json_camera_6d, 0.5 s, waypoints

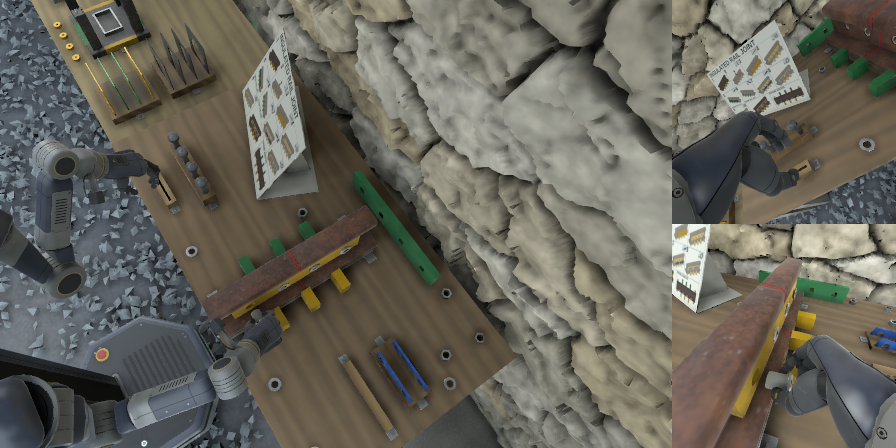R -200 244 1186, -31 -6 95, 86 -45 25, 9, tips 15 31 124, 16 65 125, 6 45 63, -10 42 56, -22 42 51. L -490 -95 1168, -6 40 91, -83 49 -27, 32, tips 15 -23 124, 23 -70 125, 7 -71 125, -10 -40 66, -21 -39 59. Base. Camera 1286, 7 -40 -91
{"right": {"position": [-0.200, 0.244, 1.186], "rotation": [-0.412, -0.890, -0.194, 0.856, -0.451, 0.251], "gripper": 0.009, "thumb": [0.015, 0.031, 0.124], "index": [0.016, 0.065, 0.125], "middle": [0.006, 0.045, 0.063], "ring": [-0.010, 0.042, 0.056], "little": [-0.022, 0.042, 0.051]}, "left": {"position": [-0.490, -0.095, 1.168], "rotation": [0.557, 0.773, -0.302, -0.828, 0.491, -0.272], "gripper": 0.032, "thumb": [0.015, -0.023, 0.124], "index": [0.023, -0.070, 0.125], "middle": [0.007, -0.071, 0.125], "ring": [-0.010, -0.040, 0.066], "little": [-0.021, -0.039, 0.059]}, "base": [0.000, 0.000, 0.000]}

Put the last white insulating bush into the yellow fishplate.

{"right": {"position": [-0.206, 0.238, 1.188], "rotation": [-0.404, -0.892, -0.204, 0.859, -0.446, 0.252], "gripper": 0.000, "thumb": [0.017, 0.052, 0.117], "index": [0.019, 0.045, 0.118], "middle": [0.006, 0.045, 0.063], "ring": [-0.010, 0.042, 0.057], "little": [-0.021, 0.041, 0.051]}, "left": {"position": [-0.490, -0.095, 1.167], "rotation": [0.557, 0.774, -0.302, -0.828, 0.491, -0.272], "gripper": 0.033, "thumb": [0.014, -0.022, 0.124], "index": [0.023, -0.070, 0.125], "middle": [0.007, -0.071, 0.125], "ring": [-0.010, -0.040, 0.066], "little": [-0.021, -0.039, 0.059]}, "base": [0.000, 0.000, 0.000]}
